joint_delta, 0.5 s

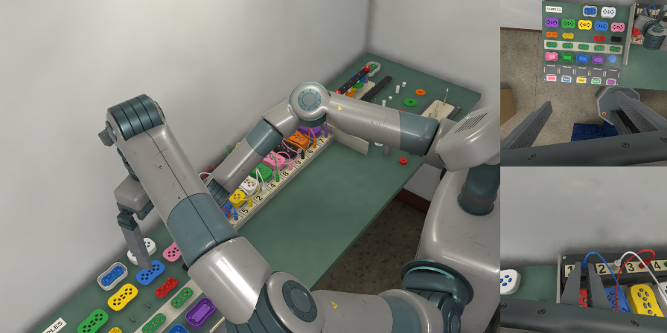R joints 101 -3 -124 72 -115 71 -69, 816 -1 83, 64 -30 -71, -41 -91 0, 11. L joints 154 41 -127 78 -49 110 -151, 524 380 522, 0 0 -100, 0 -100 0, 128. Torso joints 615. Base. Camera 68 801 1264, 38 -60 -70, -88 -48 -7

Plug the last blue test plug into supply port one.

R500500500498501500499519 L501501500502500500501500 B500500500
